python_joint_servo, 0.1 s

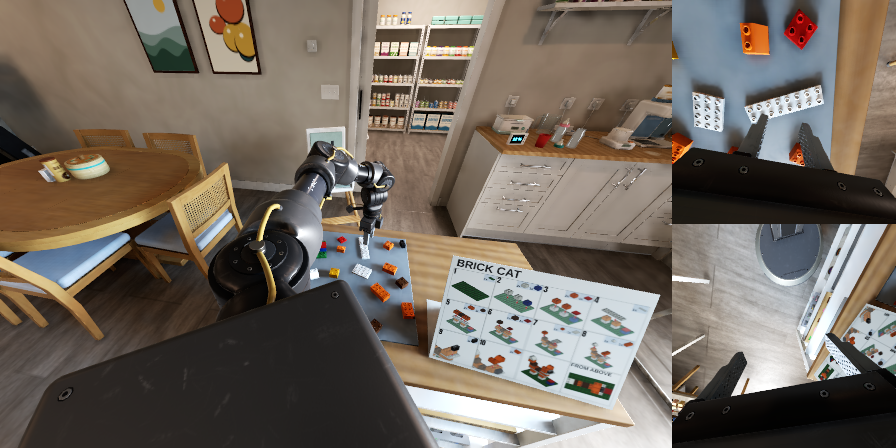R joints 126 22 -93 133 -74 32 -156, 364 -130 370, 0 0 -100, 0 100 0, 110. L joints 87 63 -117 60 -64 13 39, 471 654 67, -1 0 -100, 78 63 -1, 44. Torso joints 804. Base. Head 67 39. Camera 83 79 692, 30 72 -63, 92 -39 0
right.servo_j([2.201, 0.388, -1.618, 2.314, -1.293, 0.554, -2.721])
right.gripper.move(0.110)
left.servo_j([1.519, 1.103, -2.037, 1.051, -1.112, 0.229, 0.685])
left.gripper.move(0.044)
torso.move(0.804)
base.move(0.000, 0.000, 0.000)
head.move(1.171, 0.679)

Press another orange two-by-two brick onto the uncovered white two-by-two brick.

right.servo_j([2.201, 0.389, -1.618, 2.315, -1.292, 0.555, -2.720])
left.servo_j([1.499, 0.943, -2.071, 0.865, -1.103, 0.313, 0.532])
